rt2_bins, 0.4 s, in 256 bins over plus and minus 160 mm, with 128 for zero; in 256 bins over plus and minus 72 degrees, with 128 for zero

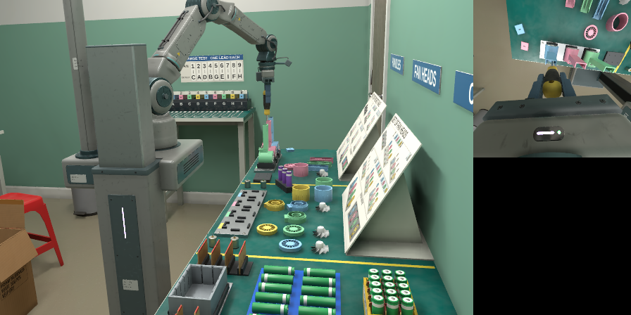R 577 -298 1054, 0 0 -100, -98 -22 0, 31. Base. Camera -1285 -549 1285, 95 20 -24, 20 -98 -4

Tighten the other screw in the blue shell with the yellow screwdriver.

0 125 129 128 128 128 39 254 128 128 128
